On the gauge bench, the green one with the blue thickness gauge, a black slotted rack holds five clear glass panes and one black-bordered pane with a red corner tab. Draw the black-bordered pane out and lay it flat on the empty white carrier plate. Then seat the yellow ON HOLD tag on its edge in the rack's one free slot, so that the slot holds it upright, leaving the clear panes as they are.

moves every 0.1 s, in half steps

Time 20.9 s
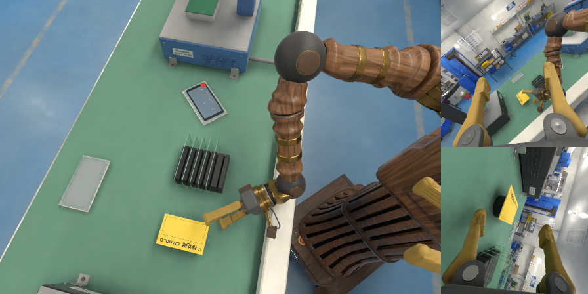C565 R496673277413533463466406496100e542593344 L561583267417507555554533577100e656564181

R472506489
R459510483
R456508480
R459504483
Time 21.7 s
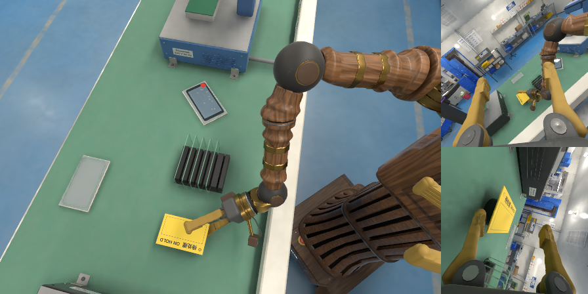C565 R484675273413533463466406496100e542595340 L561583267417507555554533577100e656564181

R504498501500500500460
R504498501500500500460
R503498503500500500460
R503498503500500500460
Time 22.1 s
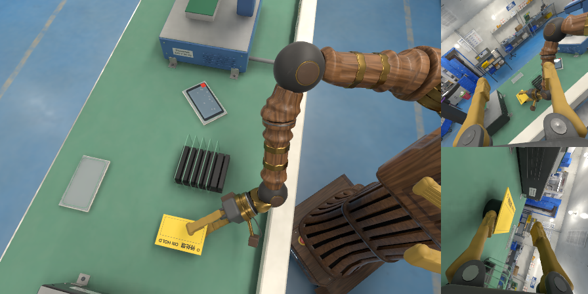C565 R485675273413533463466406496057e542595340 L561583267417507555554533577100e656564181

R503498503500500500460
R503498503502500501460
R503498503502500501470
hold
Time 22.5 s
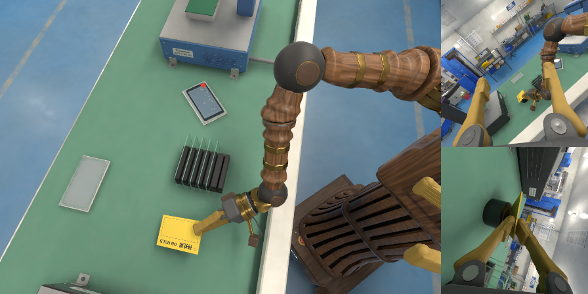C565 R485675273413533463466406496001e542595340 L561583267417507555554533577100e656564181

hold
hold
hold
hold
R503476503497500495500
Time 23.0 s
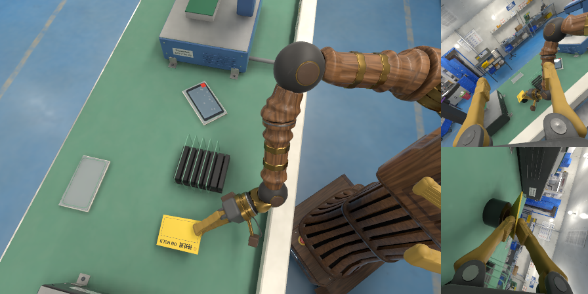C565 R485675273413533463466406496001e542595340 L561583267417507555554533577100e656564181

R503450503495500488500
R503422508491502477500
R505412515489502470500
R510420525487502463500
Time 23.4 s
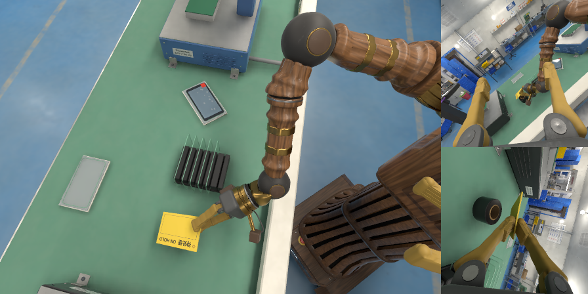C565 R485663274418543462453412501001e544585346 L561583267417507555554533577100e656564181

R514434536487502460500
R517448541487502457500
R517454544486502456500
R519456543486502456500
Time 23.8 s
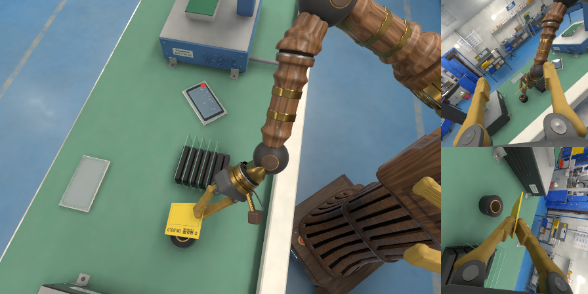C565 R488654280432559458432427508001e550573359 L561583267417507555555533577100e656564181

R519456543486502456500
R519456545487504457500
R517454547487504457500
R518454553486504458500
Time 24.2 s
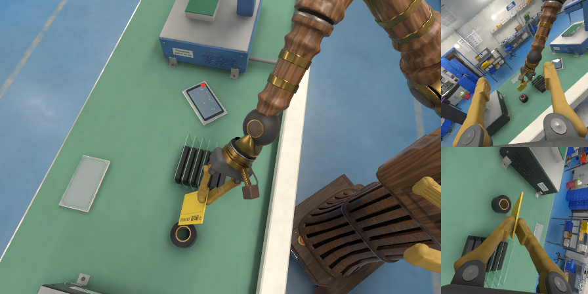C565 R491647287449571452415449514001e559560360 L561583267417507555554533577100e656564181

R520454560486504458500
R524462576486504458500e537448397
R531470593487504457500e519474429
R536482614488504455500
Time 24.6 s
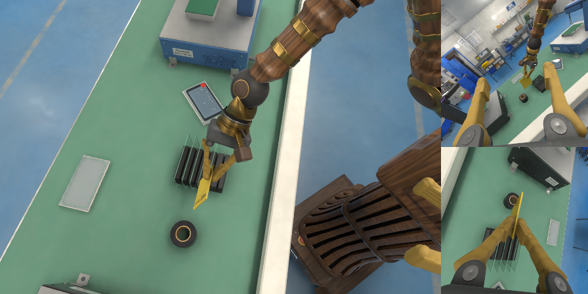C565 R495641299466577445406473520001e570547350 L561583267417507555554533577100e656564181

R540492625490502457500
R538510623490502460500
R535526610492502467500
R525550578494502476500
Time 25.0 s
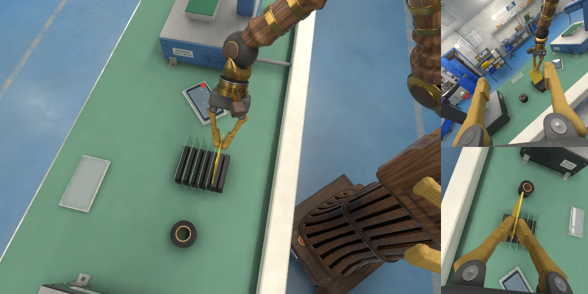C565 R501642319483578440403496522001e570547355 L561583267417507555554533577100e656564181

R516566546
R509568521501500496500
R503558508
R503536505
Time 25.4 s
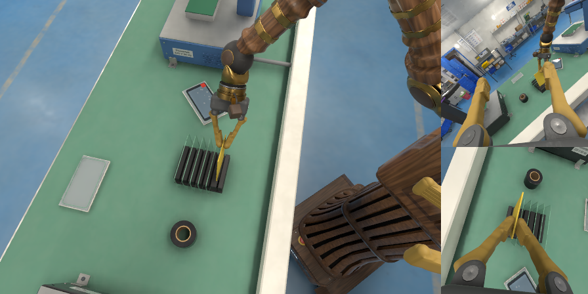C565 R502653322486579440402500522001e565553360 L561583267417507555554533577100e656564181

R503516503
hold
hold
hold
hold
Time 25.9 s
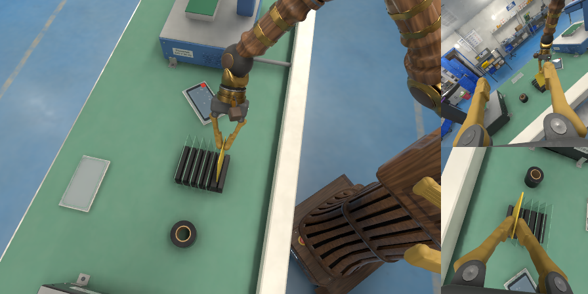C565 R502655322486579440402500522001e564554360 L561583267417507555554533577100e656564181

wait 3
R506500502
R507504501
R507506501
R506508502
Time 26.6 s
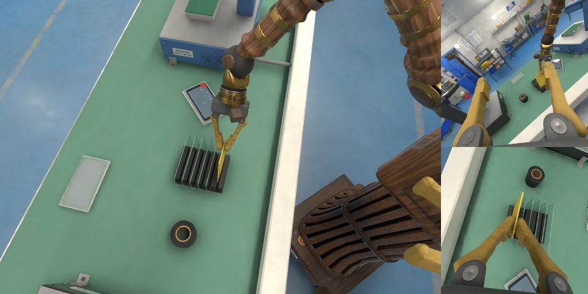C565 R502656322486579440402500522001e564555361 L561583267417507555554533577100e656564181

R505508504
R503508503
R503504503
hold
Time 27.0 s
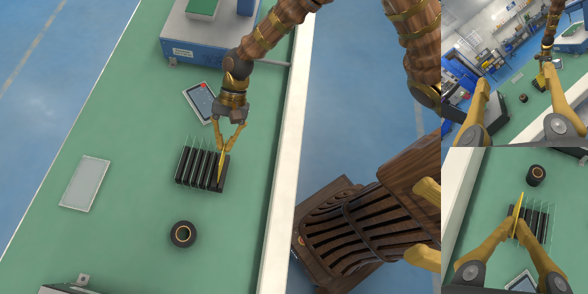C565 R502657322486579440402500522001e563556361 L561583267417507555554533577100e656564181

R503498503500500500500
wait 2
R502506501503498497500
R500514500507498495500
R500522497508498494500
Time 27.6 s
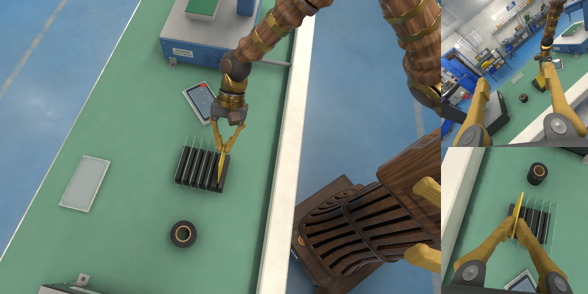C565 R502659322488580442402501521001e562556360 L561583267417507555554533577100e656564181

R498524496510498495500
R500522497
R501518498506500500500
hold
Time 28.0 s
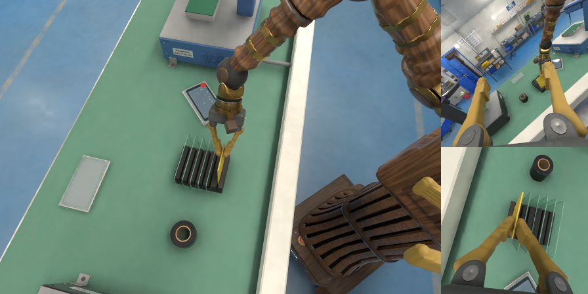C565 R502663321490583445402502521001e559558356 L561583267417507555554533577100e656564181

hold
R503498503
hold
hold
R503498503500500500534
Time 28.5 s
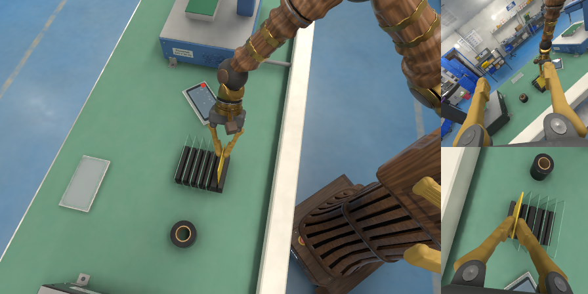C565 R502663321490583445402502521001e559558355 L561583267417507555554533577100e656564181

hold
hold
hold
hold
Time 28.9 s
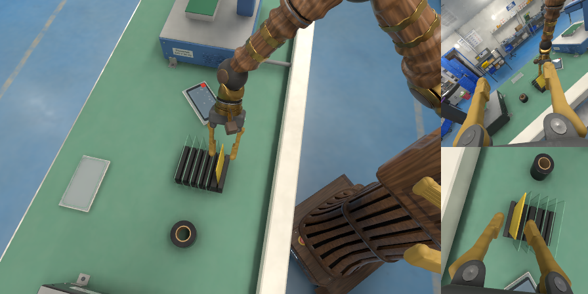C565 R502663321490583445402502521040e559559355 L561583267417507555554533577100e656564181

hold
R503490505
R504474514
R506450524
R508428533
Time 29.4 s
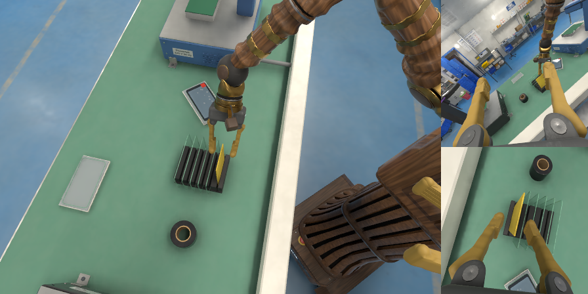C565 R502660322490583445402502521040e561556356 L561583267417507555554533577100e656564181

R510414538
R510408540
R508414536
R508428531
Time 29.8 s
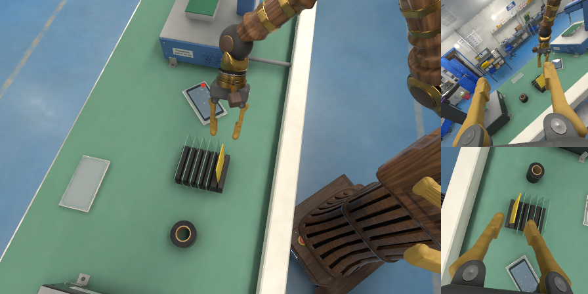C565 R503645329490583445402502521040e569549356 L561583267417507555554533577100e656564181

R506450521
R505474512
R503490505
hold
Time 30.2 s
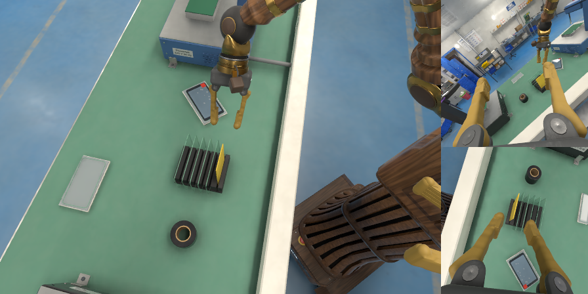C565 R503639331490583445402502521040e572546356 L561583267417507555554533577100e656564181

hold
hold
R503498503
hold
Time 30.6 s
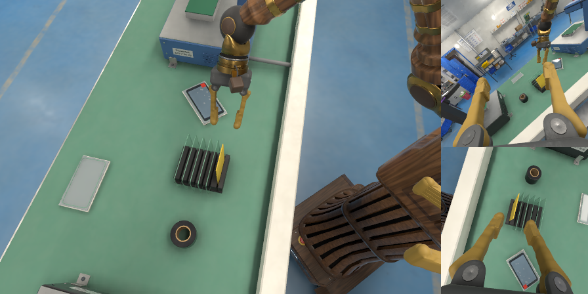C565 R503639331490583445402502521040e572546356 L561583267417507555554533577100e656564181

hold
hold
hold
hold
